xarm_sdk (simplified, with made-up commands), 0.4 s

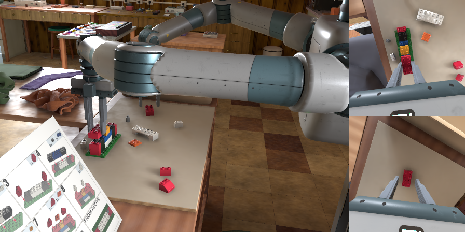R 679 -262 55, 0 0 -100, -92 -39 0, 58. L 728 96 97, 0 0 -100, -100 -7 0, 30. Base. Camera 254 974 580, 23 -89 -41, -96 -26 3
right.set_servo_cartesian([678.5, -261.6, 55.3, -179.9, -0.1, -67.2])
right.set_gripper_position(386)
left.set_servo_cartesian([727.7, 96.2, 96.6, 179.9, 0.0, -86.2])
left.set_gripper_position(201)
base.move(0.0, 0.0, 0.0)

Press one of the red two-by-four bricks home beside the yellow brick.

right.set_servo_cartesian([678.4, -261.7, 55.3, -179.9, -0.1, -67.2])
left.set_servo_cartesian([730.3, 92.9, 77.4, 179.9, 0.0, -86.3])
left.set_gripper_position(136)
base.move(0.1, 0.0, 0.0)
